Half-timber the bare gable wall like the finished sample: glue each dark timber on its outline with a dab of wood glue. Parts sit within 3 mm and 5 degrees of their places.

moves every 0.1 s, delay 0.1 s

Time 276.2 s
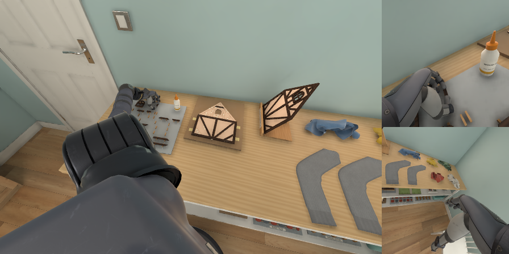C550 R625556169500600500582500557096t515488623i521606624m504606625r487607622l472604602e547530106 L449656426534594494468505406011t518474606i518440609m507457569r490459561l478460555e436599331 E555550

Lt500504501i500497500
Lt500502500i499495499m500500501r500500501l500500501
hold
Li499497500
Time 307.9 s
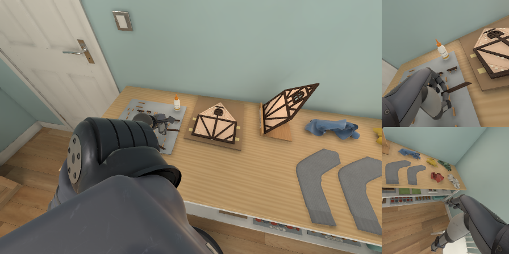C550 R625556169500600500582500557096t515488623i521606624m504606625r487607622l472604602e547530106 L476646375519598508515506401000t517465606i519445608m506456569r490459561l479460555e429617279 E555550

L551498528500471500500
L553499529500470500500
L557500529501468500500e577508543
L558501530501467500500e574496546
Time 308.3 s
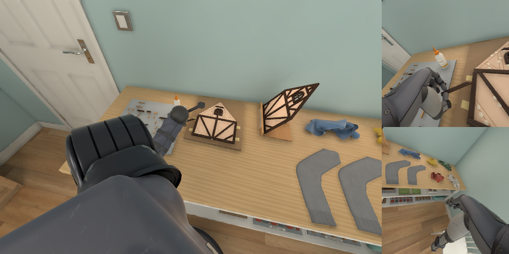C550 R625556169500600500582500557096t515488623i521606624m504606625r487607622l472604602e547530106 L495646386515598515552505415000t517465606i519445608m506456569r490459561l479460555e462627296 E555550

L554502530501466500500e577487542
L550503527501467499500
L544505523501470499500
L537508518501473500500
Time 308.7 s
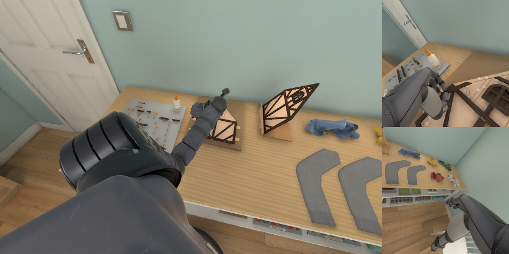C550 R625556169500600500582500557096t515488623i521606624m504606625r487607622l472604602e547530106 L518648398506597521586505450000t517465606i519445608m506456569r490459561l479460555e494618312 E555550

L527511513501478500500
L518512509500483499500
L509509504500490499500
hold
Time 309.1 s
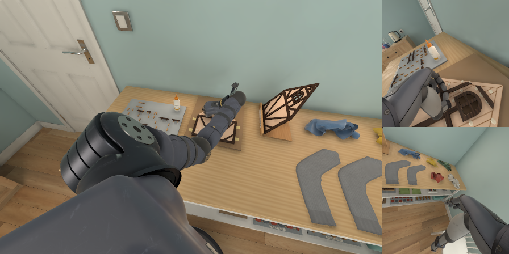C550 R625556169500600500582500557096t515488623i521606624m504606625r487607622l472604602e547530106 L528652404500597523597505478000t517465606i519445608m506456569r490459561l479460555e508607321 E555550

hold
hold
L499502501501500500500
L499504501
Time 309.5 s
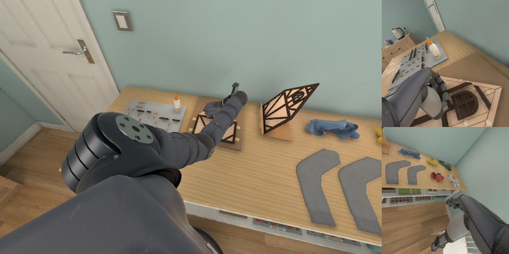C550 R625556169500600500582500557096t515488623i521606624m504606625r487607622l472604602e547530106 L529653404500597524598505479000t517465606i519445608m506456569r490459561l479460555e508607321 E555550

L499505501501500499500
L500505500
L500503499
L500501498
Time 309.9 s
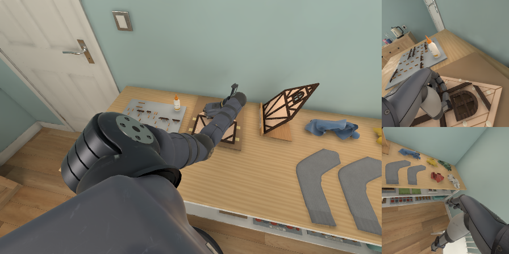C550 R625556169500600500582500557096t515488623i521606624m504606625r487607622l472604602e547530106 L529654404500597525598505479000t517465606i519445608m506456569r490459561l479460555e507608320 E555550

L499501499
L500502499
L500502500
hold
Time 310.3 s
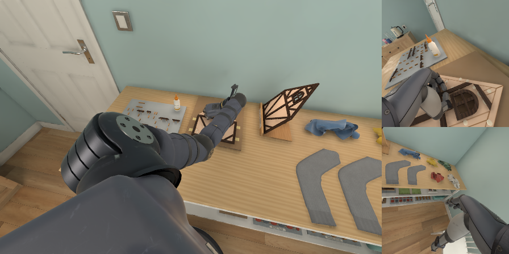C550 R625556169500600500582500557096t515488623i521606624m504606625r487607622l472604602e547530106 L528655403500597525598505480000t517465606i519445608m506456569r490459561l479460555e507608320 E555550

hold
Lt500499500i500501499
Lt501500500i500501500
Lt500502500i500498500
Lt500504501i500497500
Lt500505501i500495500
Lt500504500
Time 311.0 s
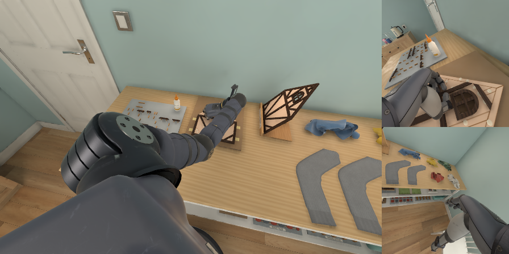C550 R625556169500600500582500557096t515488623i521606624m504606625r487607622l472604602e547530106 L528655404501597525598505479004t518468606i519441608m506456569r490459561l479460555e507608320 E555550

L500501500i499498500
Lt499503500
L501499500t499503501
L502495500
L505494499499500497500
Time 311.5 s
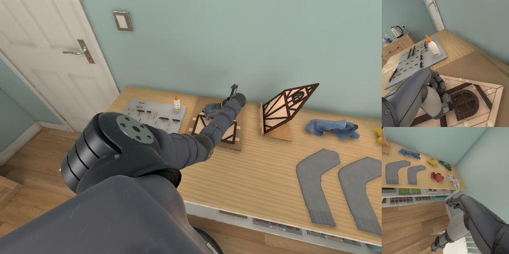C550 R625556169500600500582500557096t515488623i521606624m504606625r487607622l472604602e547530106 L529654403501597524598505479008t517471606i518440608m506456569r490459561l479460555e507608320 E555550

L510496498499501493500t500499501i500498500m500500501r500500501l500500501
L511499498499502494500t501496500m500501503r500500502l500500502
L506501498499501497500m500501504
L501503499r500500502l500500502
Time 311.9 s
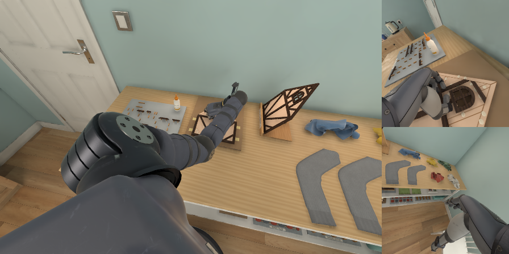C550 R625556169500600500582500557096t515488623i521606624m504606625r487607622l472604602e547530106 L533653403508597523597497478006t517469606i518439608m506457571r490459562l478460557e508608319 E555550

L500505500m500500502r500500502
L500504500m500499502r500500502
Lr500500502
Ll501501501
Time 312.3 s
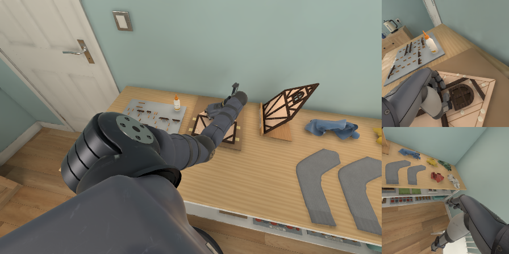C550 R625556169500600500582500557096t515488623i521606624m504606625r487607622l472604602e547530106 L533654403508597523598497478005t518467606i518439607m506457574r490459565l478460558e508608319 E555550

hold
hold
L497494499
L491485498i499500501
L479480494
